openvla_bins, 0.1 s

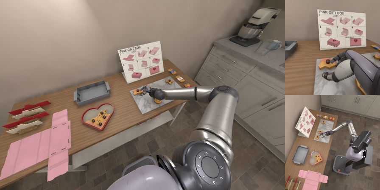R -11 -21 741, -70 36 61, 13 -78 61, 23, tips 13 15 105, 13 64 105, 5 37 62, -8 34 55. Base. Camera 662, 0 -62 -79

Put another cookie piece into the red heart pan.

146 121 133 128 138 140 73 128 128 128 128 128 128 128 128 128 128 128 128 128 128 128
